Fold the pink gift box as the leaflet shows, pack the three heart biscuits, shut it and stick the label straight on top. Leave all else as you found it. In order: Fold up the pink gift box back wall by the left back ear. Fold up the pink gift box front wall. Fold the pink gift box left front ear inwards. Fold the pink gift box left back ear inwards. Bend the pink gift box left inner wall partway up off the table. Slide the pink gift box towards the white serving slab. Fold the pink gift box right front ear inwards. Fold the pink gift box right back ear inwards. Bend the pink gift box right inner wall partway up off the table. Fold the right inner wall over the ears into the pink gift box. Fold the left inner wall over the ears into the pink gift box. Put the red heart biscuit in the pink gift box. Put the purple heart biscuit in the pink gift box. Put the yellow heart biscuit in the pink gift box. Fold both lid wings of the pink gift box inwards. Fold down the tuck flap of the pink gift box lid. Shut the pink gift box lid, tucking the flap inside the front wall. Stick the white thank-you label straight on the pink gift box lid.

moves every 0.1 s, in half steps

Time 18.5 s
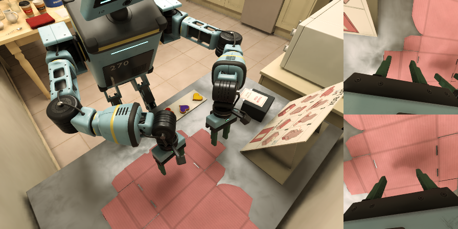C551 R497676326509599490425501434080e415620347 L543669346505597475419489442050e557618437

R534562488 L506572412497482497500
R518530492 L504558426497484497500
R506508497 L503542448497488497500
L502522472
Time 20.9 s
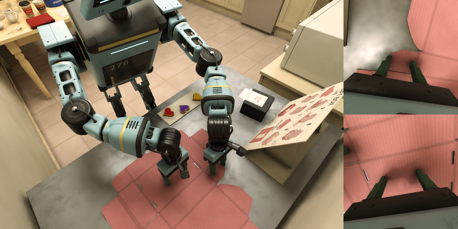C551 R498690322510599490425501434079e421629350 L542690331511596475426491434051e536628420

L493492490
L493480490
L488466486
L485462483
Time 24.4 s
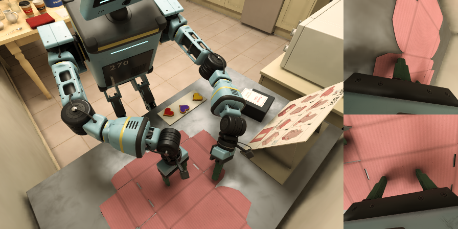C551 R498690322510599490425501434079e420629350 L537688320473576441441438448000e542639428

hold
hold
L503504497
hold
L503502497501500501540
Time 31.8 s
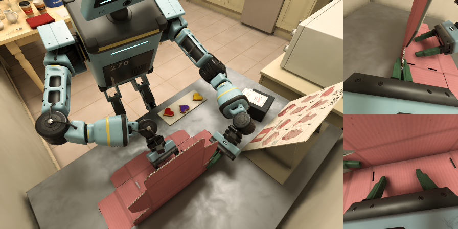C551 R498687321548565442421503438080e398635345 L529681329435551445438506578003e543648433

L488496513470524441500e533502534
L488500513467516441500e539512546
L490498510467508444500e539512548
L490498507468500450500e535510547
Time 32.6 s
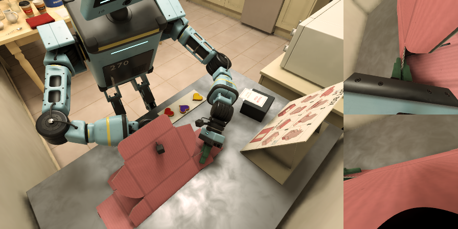C551 R498688322547566441421501438080e398635345 L525684335460560431467561572003e554653449

L511482480526494533500
L508478483520494525500
L504482493503496508500
hold
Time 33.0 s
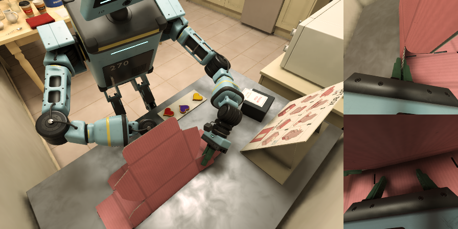C551 R498688321548566441421502438080e398635345 L526683333453563439458545579002e551650443

hold
hold
L504496493509492520514
L507494490524486539500
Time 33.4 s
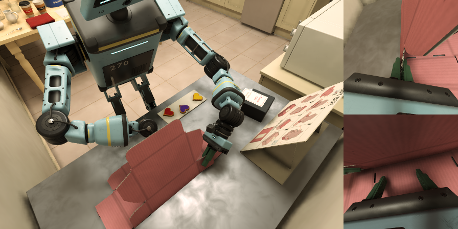C551 R498689322547566441421501438080e398635345 L526681331448561440451536579012e550650442

L510492493529484544500
L511510497532484544504
L511508494532484542500
L513504493532482539500
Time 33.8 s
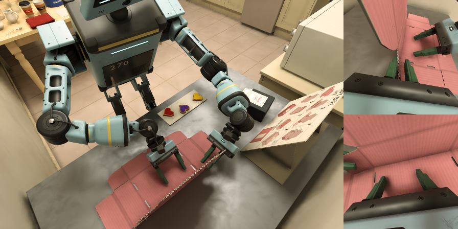C551 R498689322546566441421500438080e398635345 L528680330436556447435498576021e545647435

L513502493532482536500
L514502494531480535503
L520496505523472530500e519506518
L527492518516466524500
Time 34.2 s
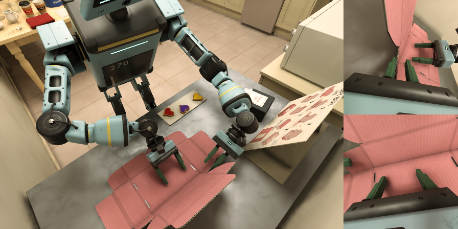C551 R498689321546566441421500438080e398635345 L532679331433550444426467559024e544645432

R496524502 L529488530512464517506
R496516502 L524482536507464510500
R494508500 L518478539506466506500
R497500500 L500482538504476498492
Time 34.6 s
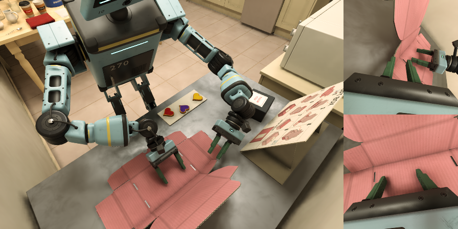C551 R497689322546568442421500438080e398635345 L536675339447549431416460536030e556652451

R500488500 L452498539509500481500
R496480496506500506500 L408514539516522466492e516470498
R478488485522500518500 L391520540519530460492e505462474
R464500477536500532500 L391522543520532458500
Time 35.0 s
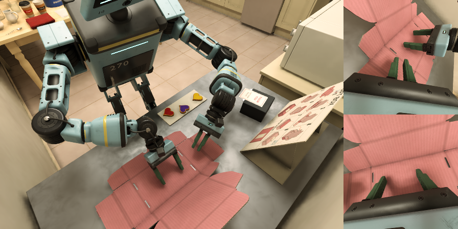C551 R494686320539578450421500438080e398631344 L517678348453569445414477545014e560646453

R460502476543500536500 L394522542521534457495
R460502478543500536500 L394522542521534457500
R458500477543502536500 L394520542521532457497
R463502481539500531500 L394518542520532456500
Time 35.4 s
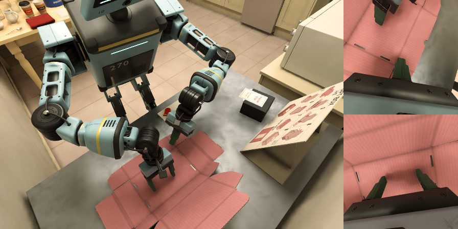C551 R485686314516597479421500439080e402625343 L493682357468589468423495564000e554640440

R476516491527500520500 L398516541520532456500
R487528496514500511500 L408518536520528461500e429468424
R494534500 L431528529515522473500e439482445
R499530499 L459536517508514483500
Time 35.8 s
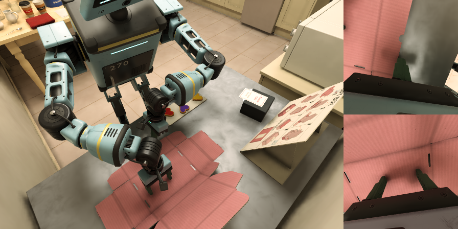C551 R483690314510599489421501438080e406626345 L475688364488598484437505577000e540634424

R500526500 L483538506
R500526500500500503500 L496532499
L501518499
hold
L503512497
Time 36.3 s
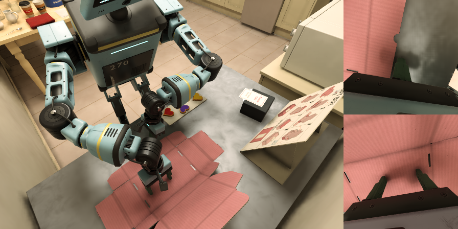C551 R483690314509599490421501438080e406627345 L474691365490598485438506578000e537636423

hold
R500528500 L503510494
R500530500 L504508490
R500532500 L507504484
L514504477
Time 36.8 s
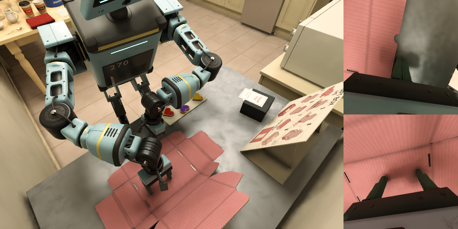C551 R483690314510599490421501438080e406627345 L474691364490598485438505578000e537636423

L515504476
L512504481
L509502484
L511494486
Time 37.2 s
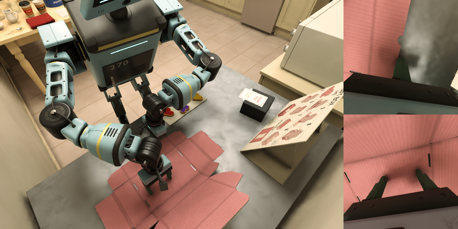C551 R483690314510599489421501438080e406627345 L475691363489598486438504578000e536636423

L511482486
L512466481
L511466483
L501490493
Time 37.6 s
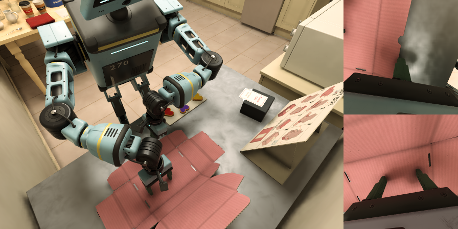C551 R483690313510599489421501439080e407627345 L476686362489598486438504578000e537633422

L494516503
L492528506
L494528506499500499500
L504516496496500496500
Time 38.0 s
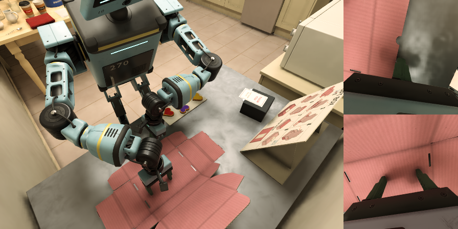C551 R483690313510599489421501439080e407627345 L475691363490598485438506578000e537636423

L511502486488498492500e503488497
L512486484484498488500
L511470483481498485500
L519462474480496484500
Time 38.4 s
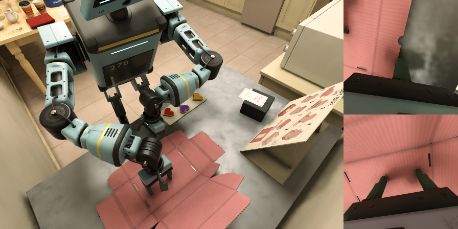C551 R483690313510599489421501439080e407627345 L476688362498597475438519576000e537633422

L525462465478496485500
L533468457478498485500
R501504496500500500500 L501502496500500500500
hold
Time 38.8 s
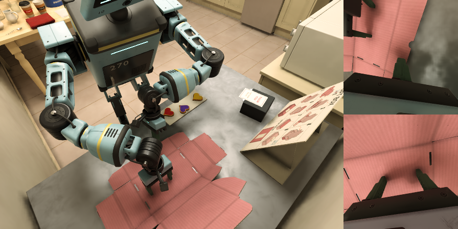C551 R483690313510599490421501439080e406627345 L479683358505594467439529573000e538630421

L492506509
hold
hold
R500506500 L499502501501500501500
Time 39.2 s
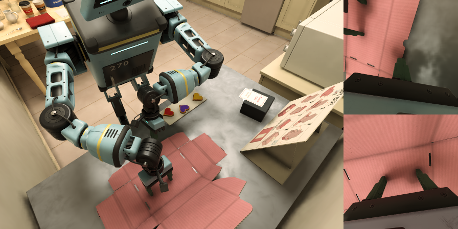C551 R483690313510599489421501439080e406627345 L478684359504595468439528574000e537630421

R500516500 L493504513510502507500
R500526500 L486508523517506514500
R500528500 L486516523520506516500
L492524514519506515500
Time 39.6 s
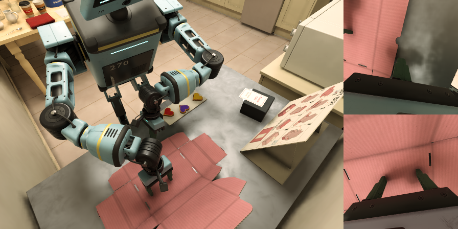C551 R483690313511599488421501439080e407627345 L475685363495597478439515578000e538632422

L500530503514504511500
L506528494510502507500
L507518490
L508510486
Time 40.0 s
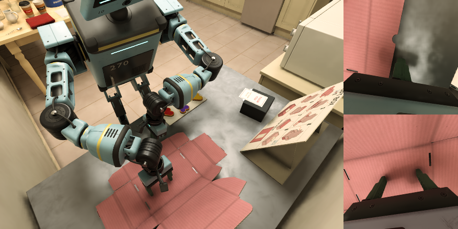C551 R483690313510599489421501439080e407627345 L476691363489598486440505580000e537636423

L511504483496498496500
L512500481490498493500
L511486483484498491500e507480498
L511474486480498486500
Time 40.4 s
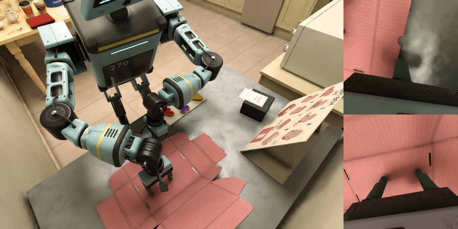C551 R483690313510599489421501439080e407627345 L478690360494598479440513579000e538634423

L518464478480498484500
L523464470481496485500
L527468462480496486500
L530476457478498485500
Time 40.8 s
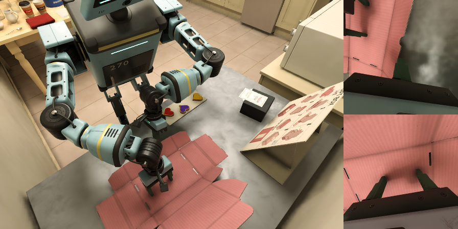C551 R484690312511599488421501439080e407627345 L481682357504594466441530575000e539629422

L535486451477496484500
L537496450477496484500
L534502452477496484500
L533506457480496486500
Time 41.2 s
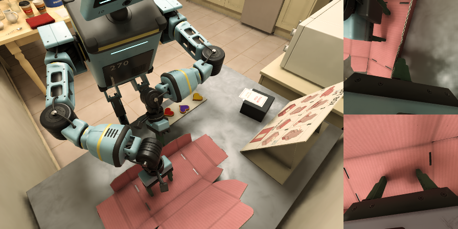C551 R484690312511599488421501439080e407627345 L487679348515586450445549567000e538627422

L530512460496498496500
L529516464510500507500e496496496
L526520470516500509500
L521520475516500509500
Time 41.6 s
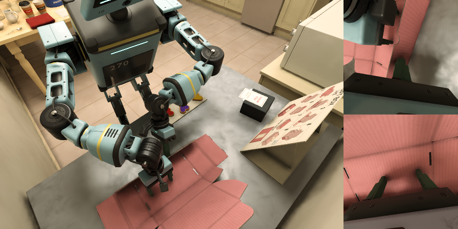C551 R484690312511599488421501439080e407627345 L492681341514587453444546569000e537627421

L514518485
L507510496
L495496511
L482482527503500500500
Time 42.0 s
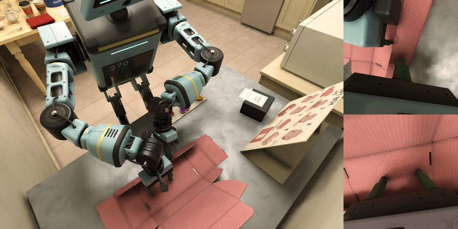C551 R484690312511599488421501439080e407627345 L492682340512589456443542570000e537627421

L470480543507500504500
L465486552512500508500
L463504553516502512500
L466512550522502515500e504506504
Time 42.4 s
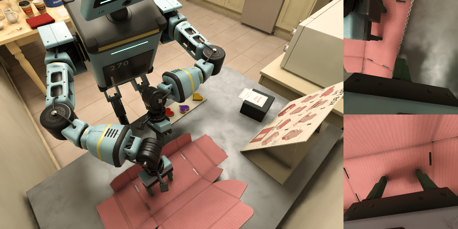C551 R484690312511599488421501439080e407627345 L485679351506593463441534574000e539627422

L488478536519502515500e513486507
L516438521510502512500
L545442526510504515500
L565466536515504522500
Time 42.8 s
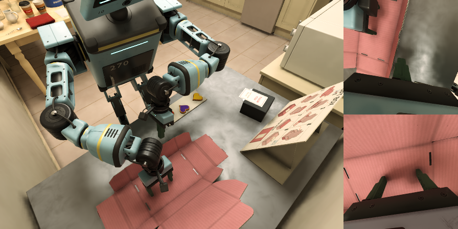C551 R484690312511599488421501439080e407627345 L487670358495596473440519578000e545623426

L576488542518504525500
L578506543516504526500
L576518545516504526500
L573528542516504524500e544522564
